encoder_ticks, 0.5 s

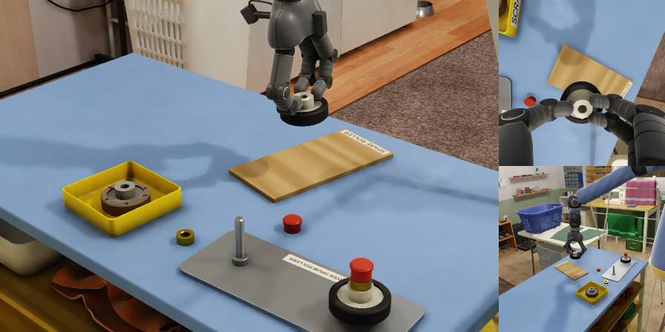R joints 81 31 -109 81 -62 -10 123, 869 -207 138, 13 -1 -99, 95 30 12, 21, tips 0 -24 158, 15 20 160, -15 20 160. Torso joints 932. Base. Camera 22 -1044 654, 58 67 -47, 75 -67 -2
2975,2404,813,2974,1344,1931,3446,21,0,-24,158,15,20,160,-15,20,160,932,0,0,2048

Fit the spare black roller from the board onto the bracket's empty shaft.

2965,2585,773,3275,1476,1634,3510,7,0,-19,156,15,15,158,-15,15,158,930,0,0,2048
